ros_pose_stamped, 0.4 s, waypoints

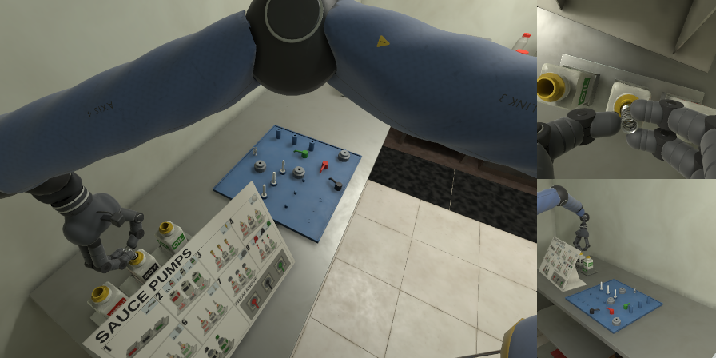R 910 91 158, -20 -6 -98, -22 98 -1, 6, tips 0 -16 159, 15 13 160, -15 11 160. Base. Camera 479 161 729, 35 -58 -74, -85 -52 1
pose: {position: {x: 0.9095, y: 0.0906, z: 0.1577}, orientation: {x: 0.110, y: -0.989, z: 0.017, w: 0.102}}
gripper: {position: 0.0057}
thumb: {thumb_x: 0.0000, thumb_y: -0.0164, thumb_z: 0.1587}
index: {index_x: 0.0152, index_y: 0.0126, index_z: 0.1601}
middle: {middle_x: -0.0152, middle_y: 0.0111, middle_z: 0.1604}
base: {forward: 0.0000, left: 0.0000, turn_left: 0.000}

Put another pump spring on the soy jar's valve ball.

pose: {position: {x: 0.9054, y: 0.0877, z: 0.1517}, orientation: {x: 0.111, y: -0.994, z: 0.000, w: 0.021}}
gripper: {position: 0.0044}
thumb: {thumb_x: 0.0000, thumb_y: -0.0157, thumb_z: 0.1583}
index: {index_x: 0.0152, index_y: 0.0121, index_z: 0.1599}
middle: {middle_x: -0.0152, middle_y: 0.0102, middle_z: 0.1598}
